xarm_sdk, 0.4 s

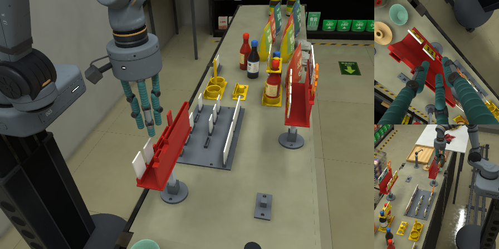R 491 -69 252, 0 1 -100, -100 0 0, 32. Base. Camera 763 -552 649, -28 75 -60, 95 29 -9
arm.set_servo_cartesian([490.8, -69.1, 252.4, -179.9, 0.4, -90.1])
arm.set_gripper_position(215)
base.move(0.0, 0.0, 0.0)

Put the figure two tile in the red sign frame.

arm.set_servo_cartesian([488.3, 30.1, 253.8, -180.1, 0.3, -90.1])
base.move(0.0, -0.2, 0.0)
